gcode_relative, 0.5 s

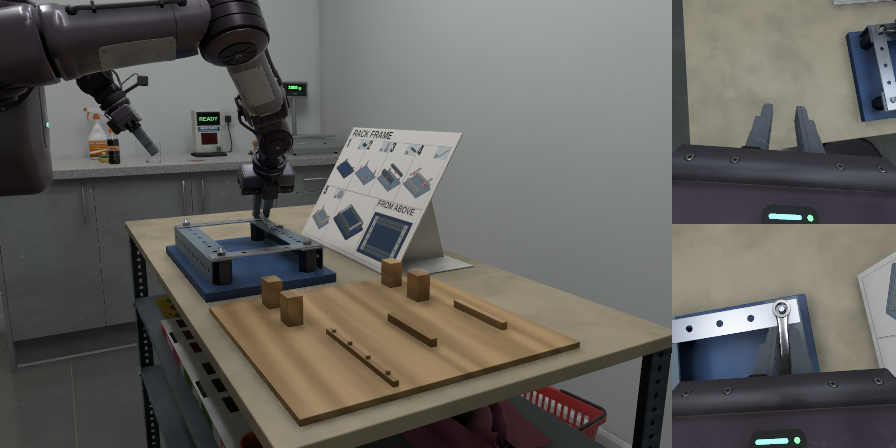R 539 141 90, 5 57 -82, 100 -9 0, 12. L 361 430 215, 56 -11 -82, -20 -98 0, 24. Base. Camera 148 -998 309, 44 87 -20, 89 -45 -1

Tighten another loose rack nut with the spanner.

T1 G91 G1 X-0.1 Y0.4 Z-2.5 A-0.1 B-0.2 C-0.3 S0.0
